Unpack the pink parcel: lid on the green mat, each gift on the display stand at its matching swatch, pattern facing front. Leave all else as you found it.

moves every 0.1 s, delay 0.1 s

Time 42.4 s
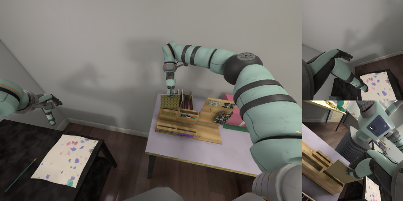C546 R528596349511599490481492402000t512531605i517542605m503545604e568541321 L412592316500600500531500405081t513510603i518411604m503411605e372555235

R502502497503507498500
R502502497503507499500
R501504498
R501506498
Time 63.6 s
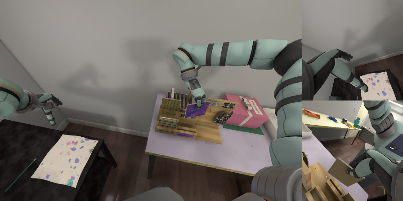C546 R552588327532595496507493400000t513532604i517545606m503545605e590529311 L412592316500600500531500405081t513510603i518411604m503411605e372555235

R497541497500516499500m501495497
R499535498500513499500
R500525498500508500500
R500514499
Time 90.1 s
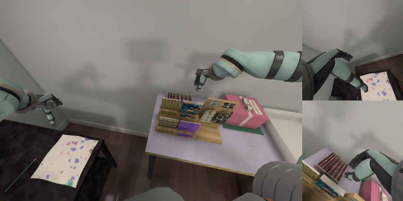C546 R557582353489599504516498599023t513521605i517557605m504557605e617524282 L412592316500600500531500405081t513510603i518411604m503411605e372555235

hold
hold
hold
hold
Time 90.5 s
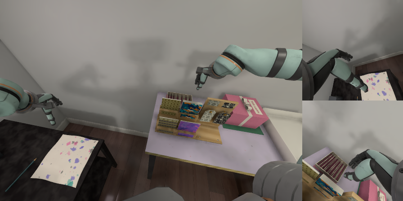C546 R558580353491599504516498599023t513521605i517557605m504557605e616523282 L412592316500600500531500405081t513510603i518411604m503411605e372555235

hold
hold
hold
hold
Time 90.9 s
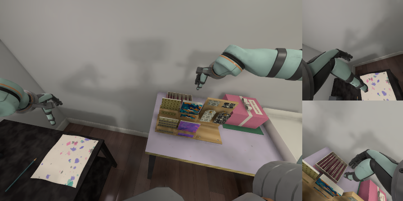C546 R558581353491599504516498599023t513521605i517557605m504557605e617523282 L412592316500600500531500405081t513510603i518411604m503411605e372555235

hold
hold
hold
hold
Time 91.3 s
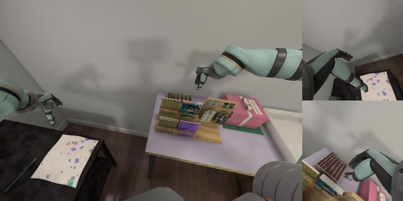C546 R558581353491599504516498599023t513521605i517557605m504557605e617523282 L412592316500600500531500405081t513510603i518411604m503411605e372555235

done
